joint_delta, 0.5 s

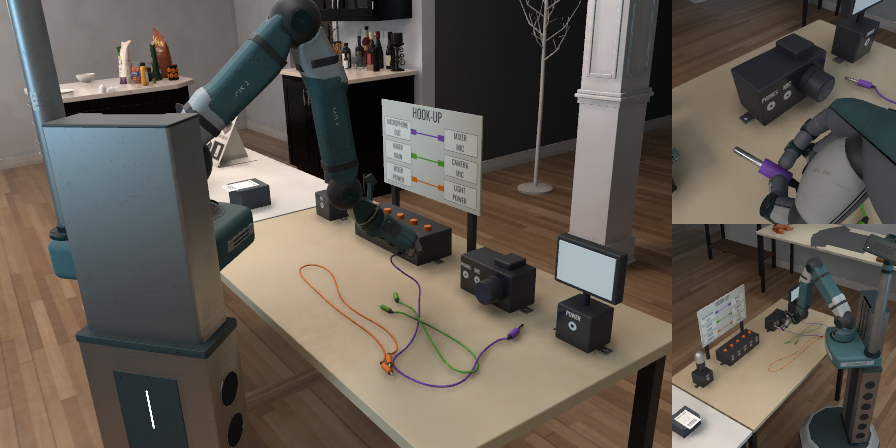R joints 54 39 134 -33 65, 368 -357 107, 63 7 -78, -21 -94 -25, 2, tips 18 33 107, 19 57 108, 6 45 63. Torso joints 695. Base. Camera -913 -639 672, 89 31 -35, 31 -95 -6

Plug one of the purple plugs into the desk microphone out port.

R336473490563690498t501509496i501490494m500500500 B500500500
